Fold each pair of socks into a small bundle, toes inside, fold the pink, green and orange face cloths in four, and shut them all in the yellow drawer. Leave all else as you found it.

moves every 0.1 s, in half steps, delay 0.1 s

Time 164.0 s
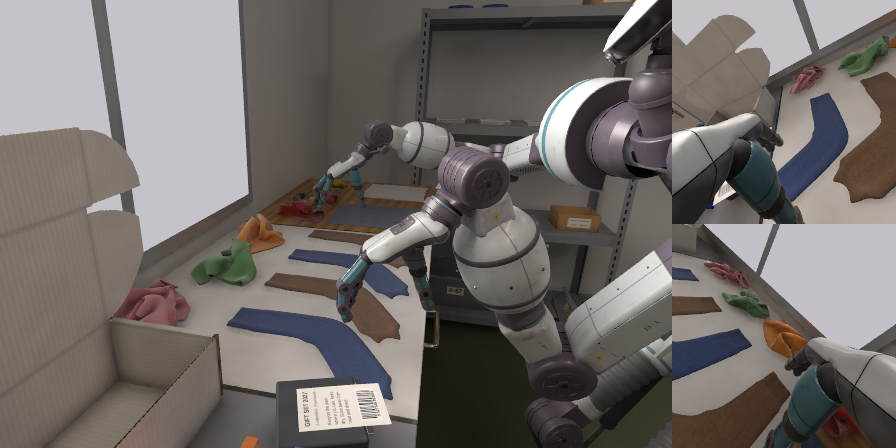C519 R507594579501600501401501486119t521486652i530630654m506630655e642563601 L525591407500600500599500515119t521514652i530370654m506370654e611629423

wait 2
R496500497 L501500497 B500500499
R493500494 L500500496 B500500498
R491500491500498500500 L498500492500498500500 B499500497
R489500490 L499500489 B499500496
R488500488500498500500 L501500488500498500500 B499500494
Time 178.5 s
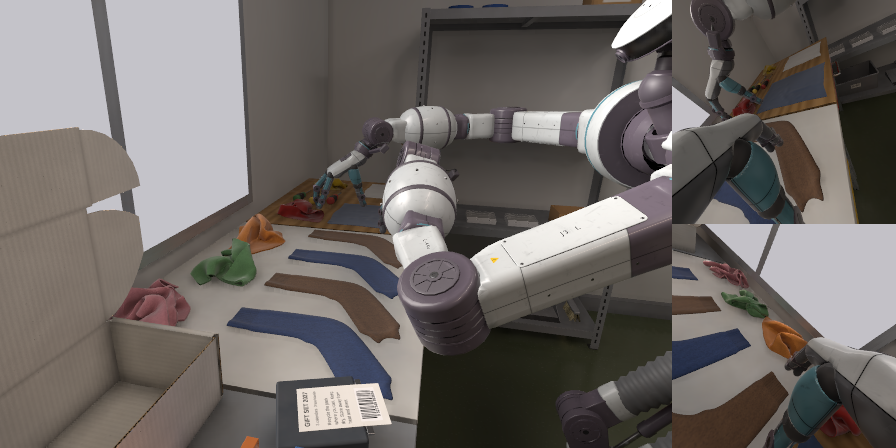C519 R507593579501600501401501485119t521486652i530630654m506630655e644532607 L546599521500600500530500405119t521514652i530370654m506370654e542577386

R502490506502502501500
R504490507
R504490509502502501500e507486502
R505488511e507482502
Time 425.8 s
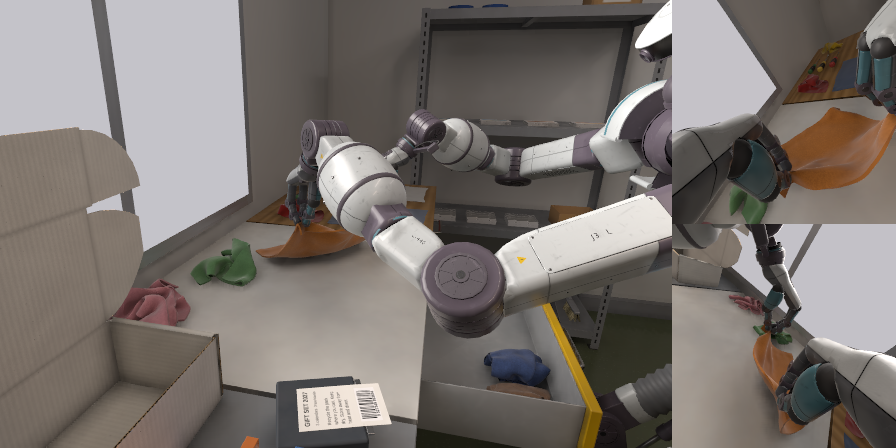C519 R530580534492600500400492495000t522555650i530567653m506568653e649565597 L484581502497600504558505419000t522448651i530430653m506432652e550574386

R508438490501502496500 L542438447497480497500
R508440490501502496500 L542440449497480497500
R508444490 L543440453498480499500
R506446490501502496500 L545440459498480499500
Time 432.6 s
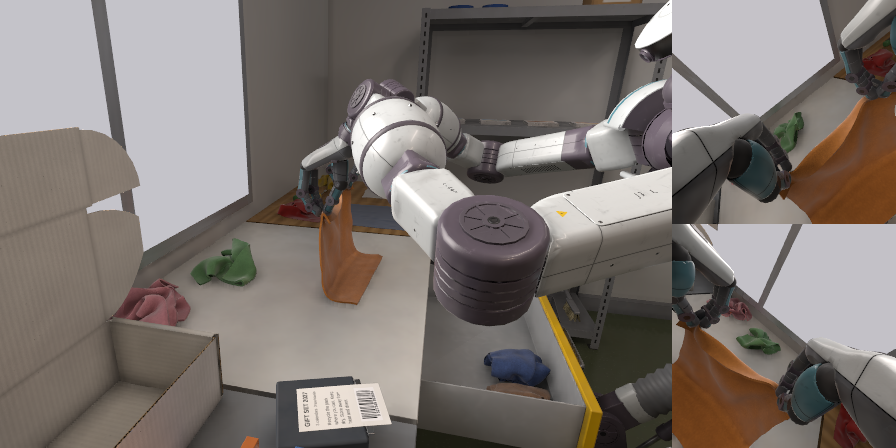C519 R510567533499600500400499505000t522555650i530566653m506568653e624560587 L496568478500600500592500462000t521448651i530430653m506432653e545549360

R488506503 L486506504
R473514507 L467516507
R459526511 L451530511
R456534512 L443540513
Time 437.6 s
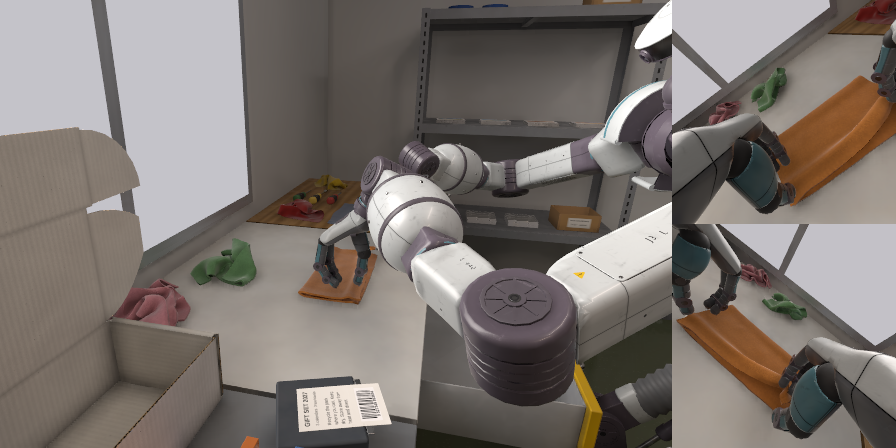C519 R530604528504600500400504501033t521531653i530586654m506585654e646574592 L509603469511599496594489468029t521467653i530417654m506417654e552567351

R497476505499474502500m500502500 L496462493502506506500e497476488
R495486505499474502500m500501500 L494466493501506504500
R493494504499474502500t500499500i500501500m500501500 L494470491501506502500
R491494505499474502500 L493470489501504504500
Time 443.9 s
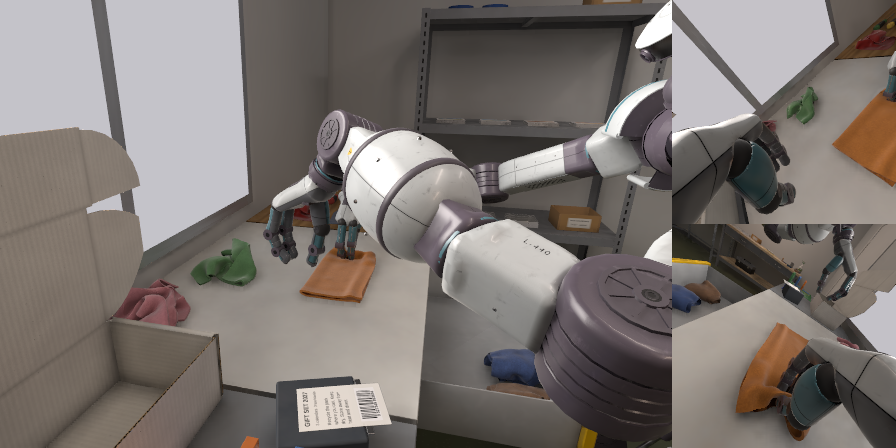C519 R513616529498600495470494405002t523551650i530575654m506574653e625576580 L486579435500600500586500449029t521467653i530417654m506417654e561552323

Ri499485495m500493498
Rt502516494i499484494
hold
R500506500t502517494i499484494m501493497
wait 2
Ri500483494
R499500498
R499488496
R498472494502498499500t502517493m500492497
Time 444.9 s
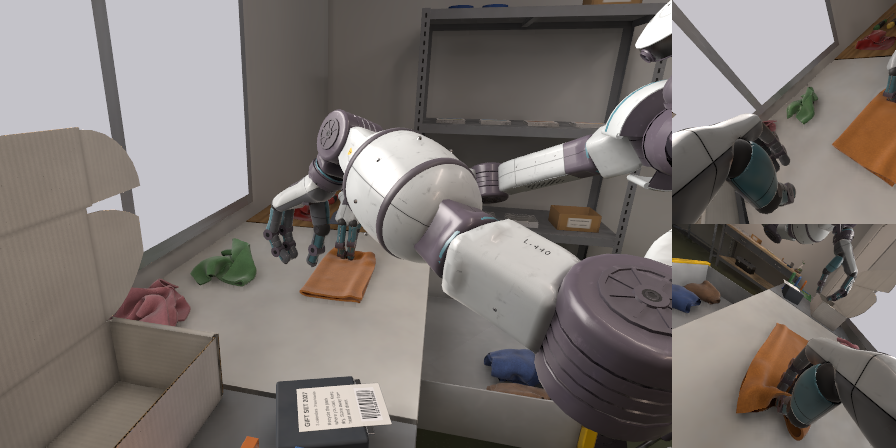C519 R513615529498600495470494405002t523551650i530575654m506573654e625576580 L486579435500600500586500449029t521467653i530417654m506417654e561552323

R498454492
R499446490502500499500
R499444490i499482494e489474505
R499444490502500499500t502518493e487472506
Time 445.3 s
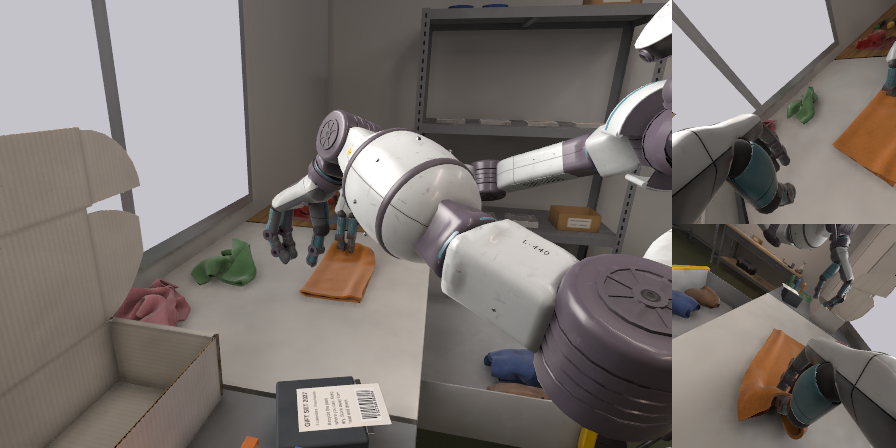C519 R513607527498600496471496404002t523551650i530574655m506573654e623572581 L486579435500600500586500449029t521467653i530417654m506417654e561552323

R500444492i499482493
R500450492m500492497
R498462494t502519493
R499478496i500482493
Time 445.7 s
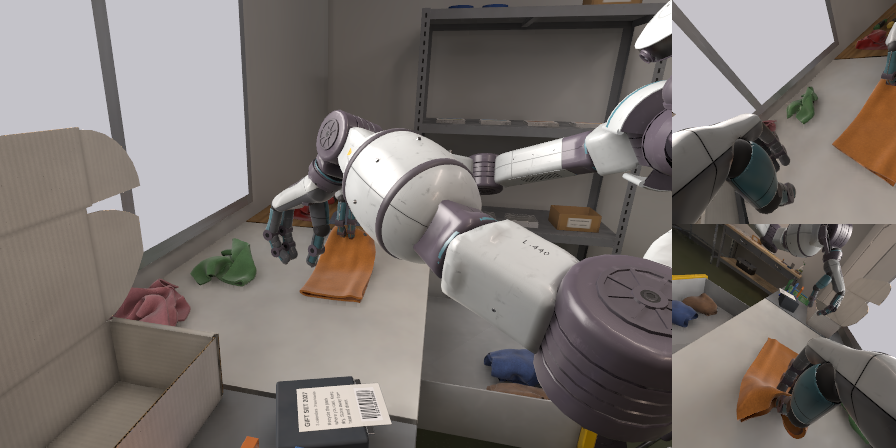C519 R513596526498600497471496404001t522551651i529574655m505572654e620568581 L486579435500600500586500449029t521467653i530417654m506417654e561552323

R499490498501500498500m501492496
Rm501491496
R499500498500500500500
hold
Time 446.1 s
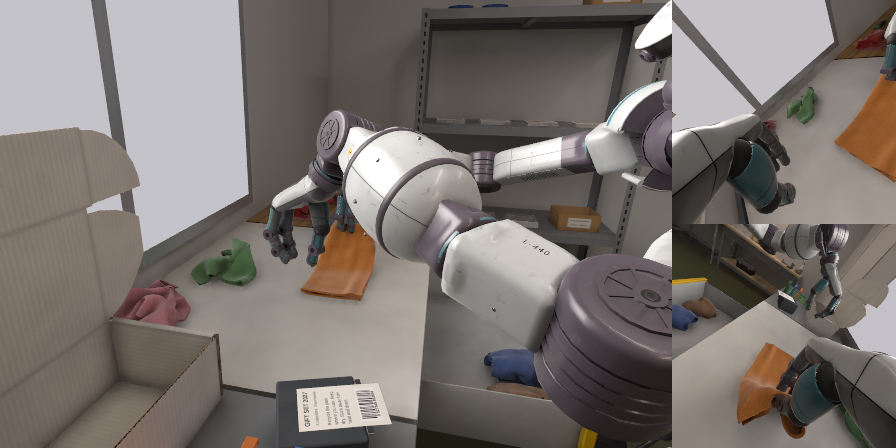C519 R513594525499600497471497404001t523551651i530574655m506572654e620567581 L486579435500600500586500449029t521467653i530417654m506417654e561552323

R500500500t502520492
Ri499481493
R499496498
R497482490
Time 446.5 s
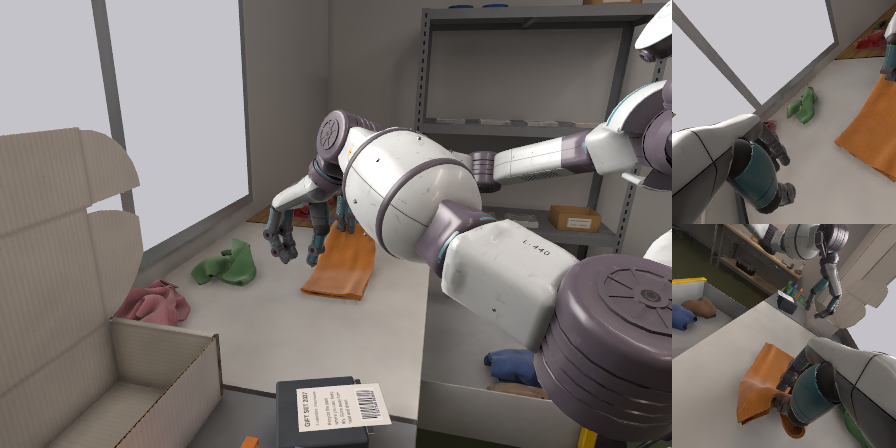C519 R513594525499600497471497404001t523551651i530574655m506572654e620567581 L486579435500600500586500449029t521467653i530417654m506417654e561552323

R494464479502500499500
R494444469504502499500
R492432461504504499500
R494428462502506499500e473466493
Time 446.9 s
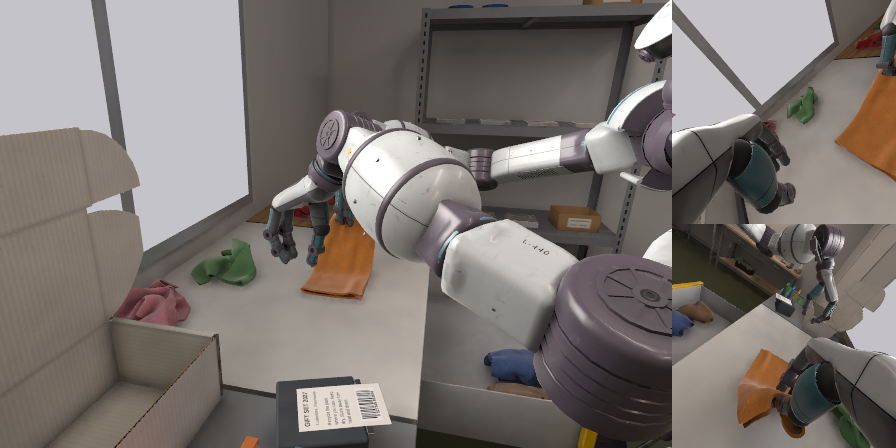C519 R511584520499600499470499405001t523551651i530574655m506572654e615564580 L486579435500600500586500449029t521467653i530417654m506417654e561552323

R493430467502508499500
R495432474502510499500
R496434478500512500500
R500434485500512500500
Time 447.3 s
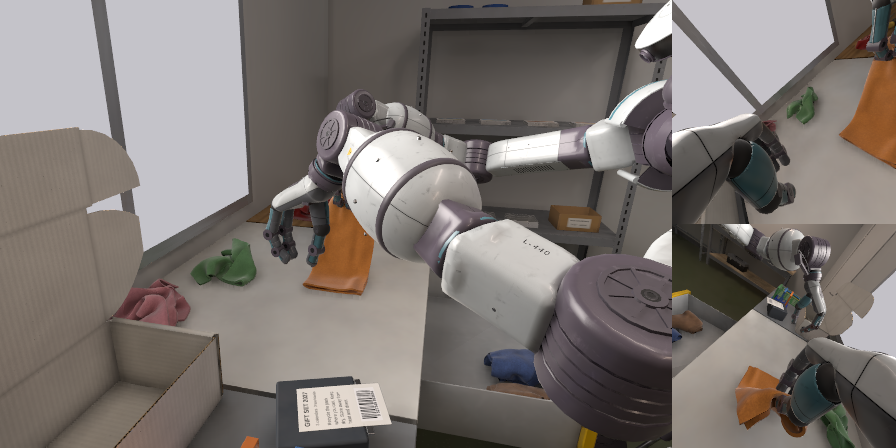C519 R510570514500600500463500407001t522551651i530573655m506572654e611557578 L486579435500600500586500449029t521467653i530417654m506417654e561552323

R502434491500514500500
R503432497500518500500
R504430499500522500500e501464510
R506430500500526500500e504460514
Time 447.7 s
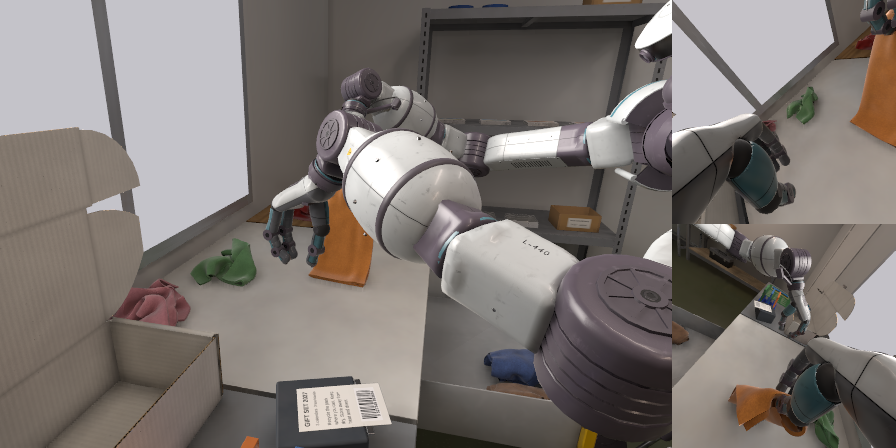C519 R510555513500600500450500413001t522551651i530573655m506572654e610551579 L486579435500600500586500449029t521467653i530417654m506417654e561552323

R508432500500530500500
R510440497498534501500
R508448498498534501500
R508462498500532500500
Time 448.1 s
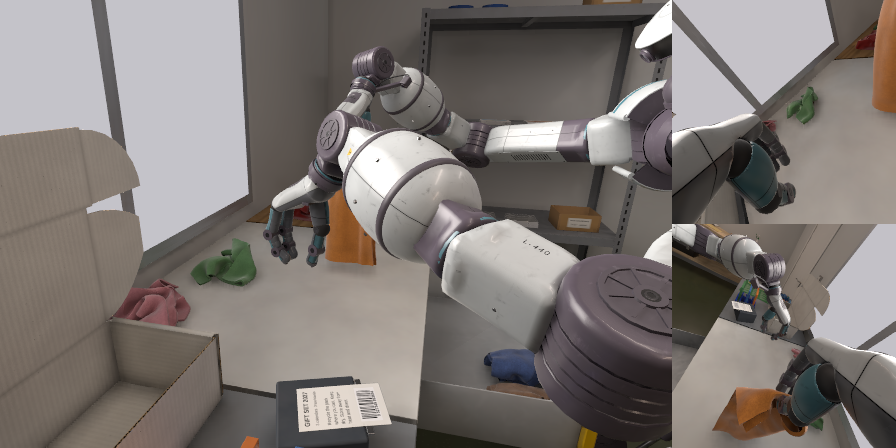C519 R512544512500600500434500425001t521551651i530573655m506572654e611545582 L486579435500600500586500449029t521467653i530417654m506417654e561552323

R508476500500530500500
R508484500501530502500
R509488502501530502500
R511490503500530500500m501490496 L500500500
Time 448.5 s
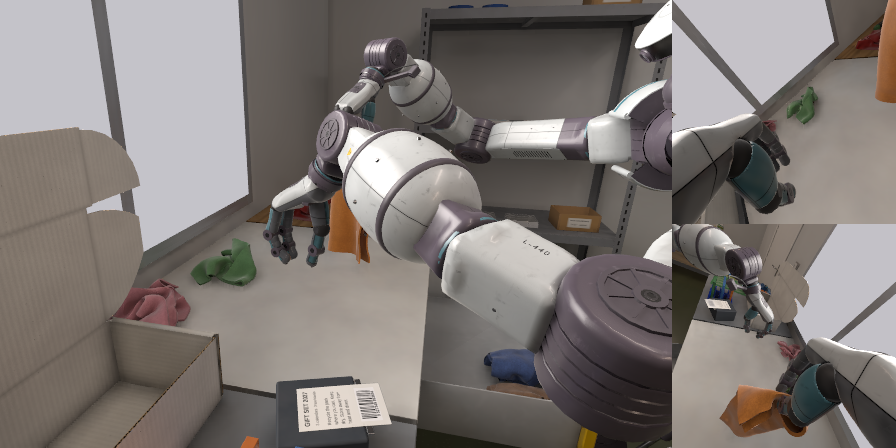C519 R513540513499600500420500441001t520551651i530572655m506572654e613542584 L486579435500600500586500449029t521467653i530417654m506417654e561552323

R512492507500530500500
R513494509500530500500
R513494511500528500500t505521492e519486516
R516494512500528500500i499483493
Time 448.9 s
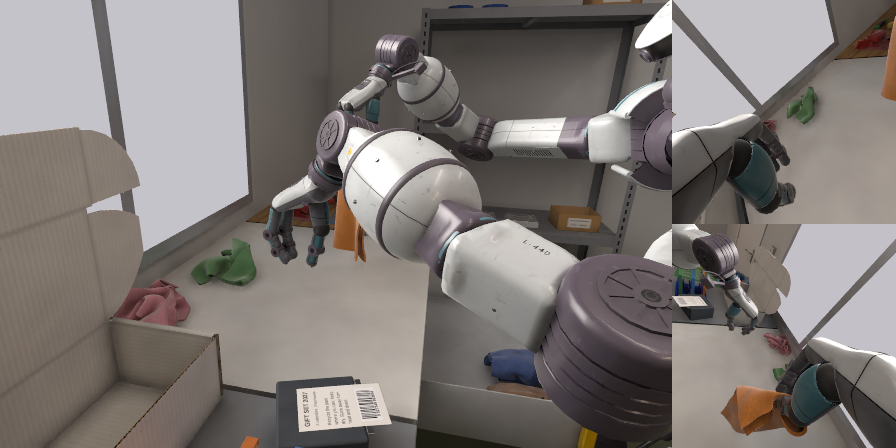C519 R516539514500600500409500458001t519551651i530571655m506572655e616541586 L485579435500600500586500449029t521467653i530417654m506417654e561552323

R514494515500530500500
R516496514500530500500
R517496516500530500500
R517498518500528500500
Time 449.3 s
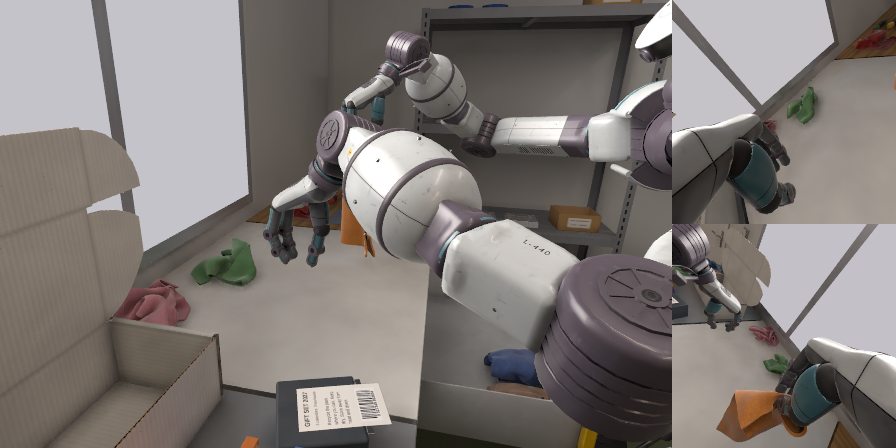C519 R519538517500600500402500478000t519551651i531570654m506573655e619539589 L485579435500600500586500449029t521467653i530417654m506417654e561552323

R517498518500526500500
R512500515500522500500t506522491
R509500510500516500500
hold
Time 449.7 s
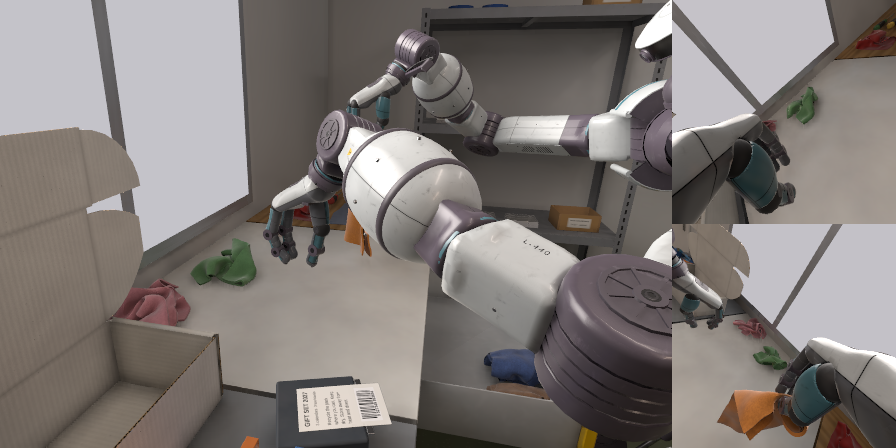C519 R522538520500600500400500494000t518551651i531570654m506573655e621538590 L486579435500600500586500449029t521467653i530417654m506417654e561552323

hold
hold
hold
hold
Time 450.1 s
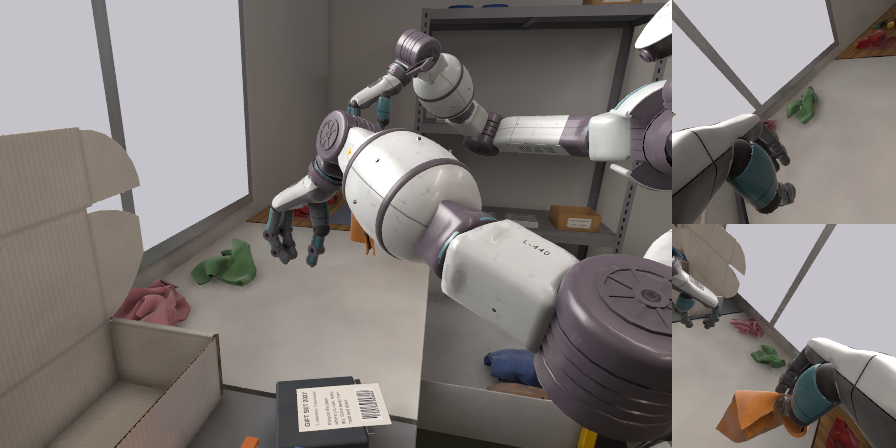C519 R522538520500600500400500494000t518551651i531570654m506573655e621538590 L485579435500600500586500449029t521467653i530417654m506417654e561552323

hold
hold
B497500500
B488500500
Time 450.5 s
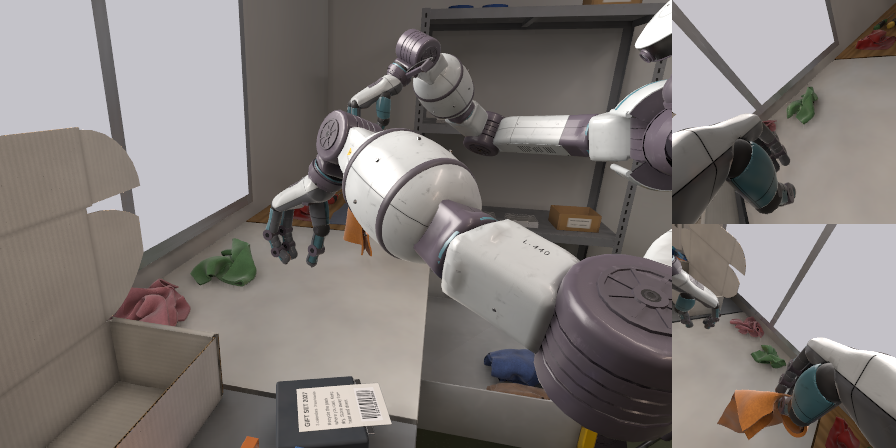C519 R522538520500600500400500494000t518551651i531570654m506573655e622538590 L486579435500600500586500449029t521467653i530417654m506417654e561552323

R502498499 B473500500
B458500500
B445500500
B438500500
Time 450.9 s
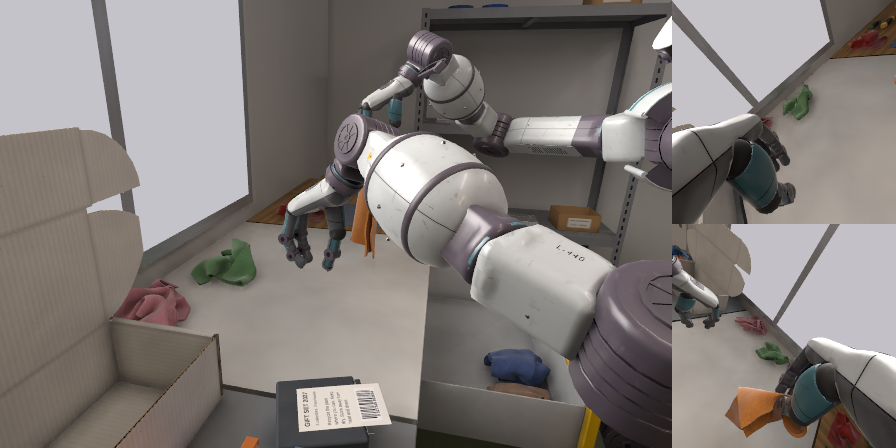C519 R536538517500600500400500494000t518551651i531570654m506573655e636538587 L499580432501600500586499449029t521467653i530417654m506417654e575552320

B434500500
B436500500
B442500500
B452500500
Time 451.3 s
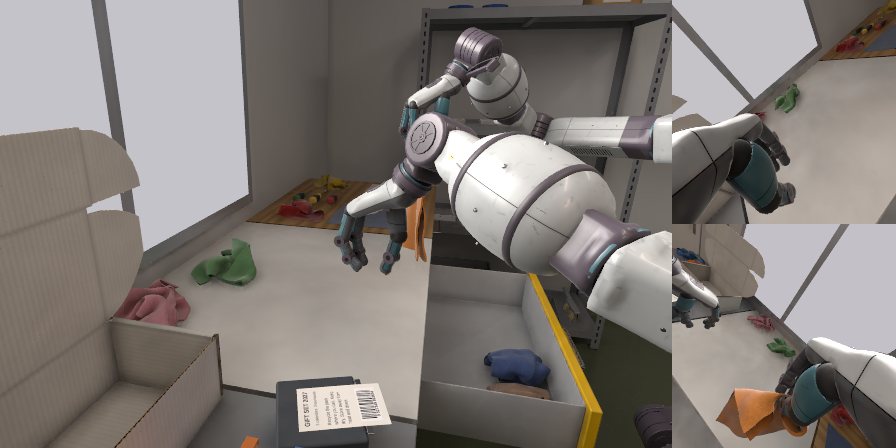C519 R562538511500600500400500494000t518551651i531570654m506573655e661538581 L525579426500600500586500449029t521467653i530417654m506417654e600552314

B465500500
R494504502 B481500500
hold
hold
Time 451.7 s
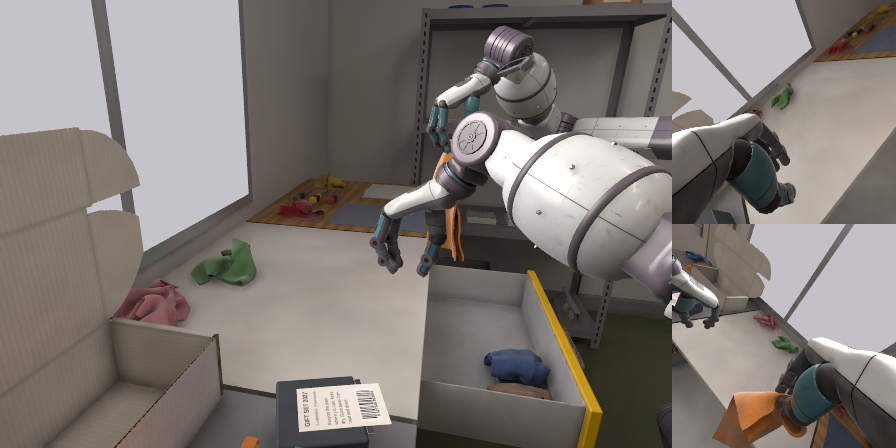C519 R571537508499600500400499494000t518551651i531570654m506573655e670538579 L535579424500600500586500449029t521467653i530417654m506417654e610552312

hold
hold
hold
hold
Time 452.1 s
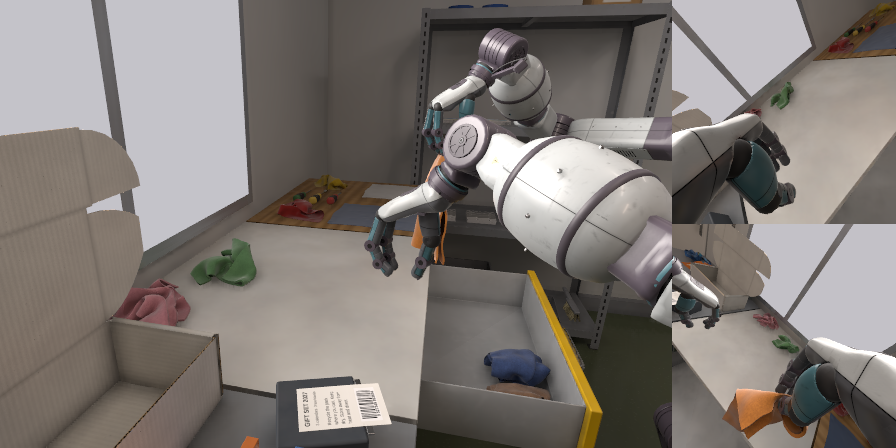C519 R570538509500600500400500494000t518551651i531570654m506573655e670538579 L534579424500600500586500449029t521467653i530417654m506417654e609552312

hold
hold
hold
hold
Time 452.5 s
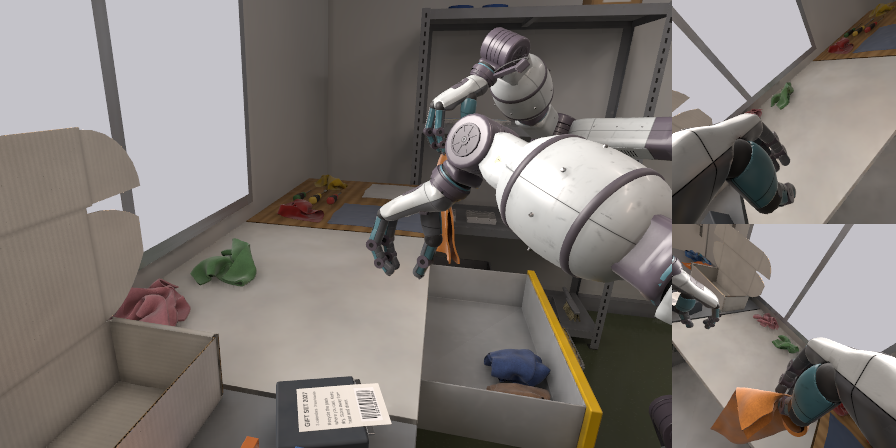C519 R570538509500600500400500494000t518551651i531570654m506573655e670538579 L534579424500600500586500449029t521467653i530417654m506417654e609552312

hold
hold
hold
hold
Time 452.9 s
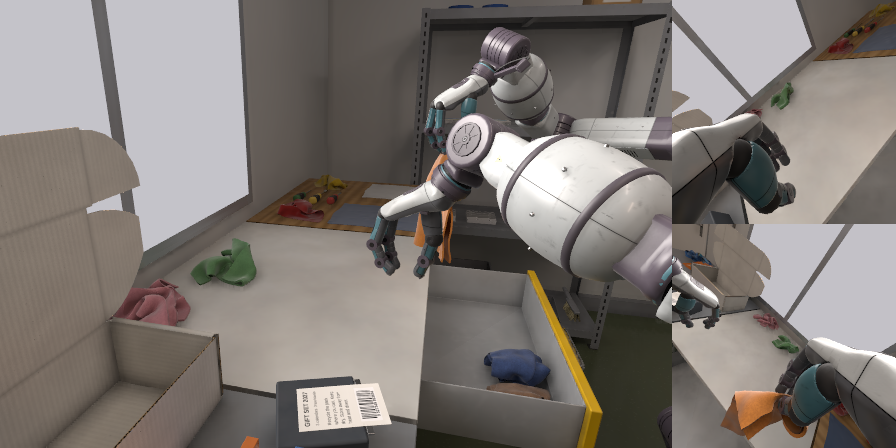C519 R570538509500600500400500494000t518551651i531570654m506573655e670538579 L534579424500600500586500449029t521467653i530417654m506417654e609552312

hold
hold
hold
hold
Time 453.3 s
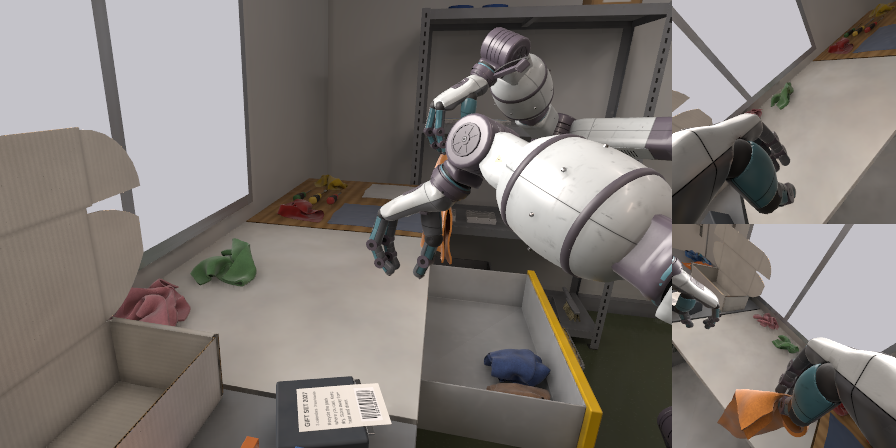C519 R570538509500600500400500494000t518551651i531570654m506573655e670538579 L534579424500600500586500449029t521467653i530417654m506417654e609552312

hold
hold
hold
hold
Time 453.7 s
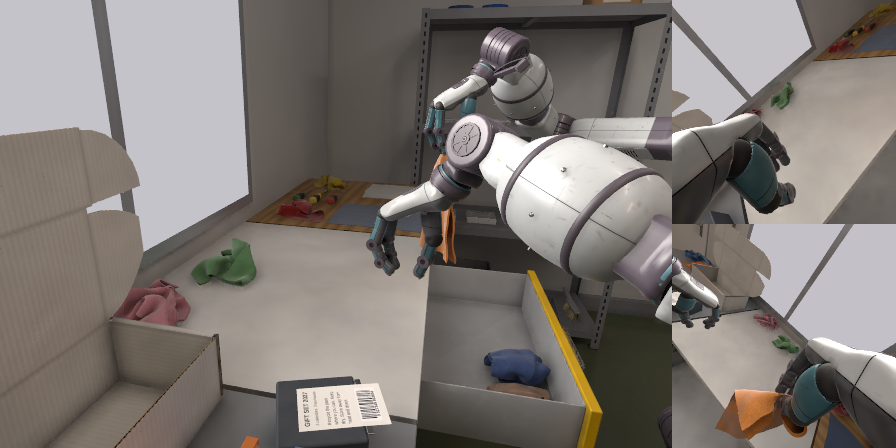C519 R570538509500600500400500494000t518551651i531570654m506573655e670538579 L534579424500600500586500449029t521467653i530417654m506417654e609552312

hold
hold
hold
hold
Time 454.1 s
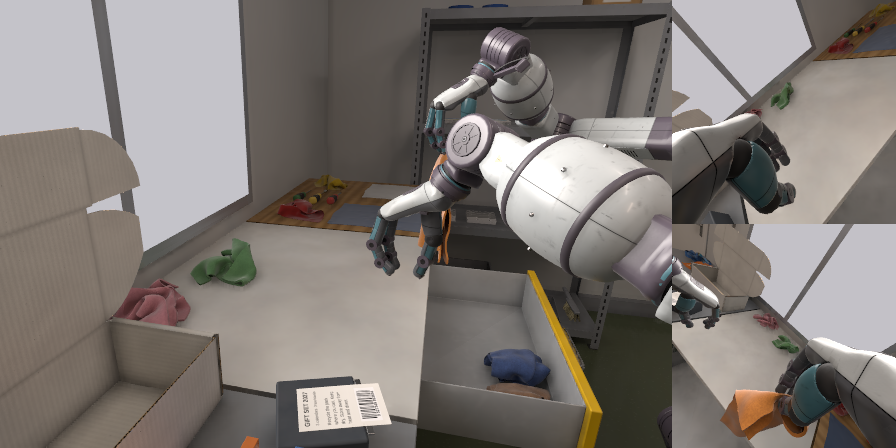C519 R570538509500600500400500494000t518551651i531570654m506573655e670538579 L534579424500600500586500449029t521467653i530417654m506417654e609552312

hold
hold
hold
hold
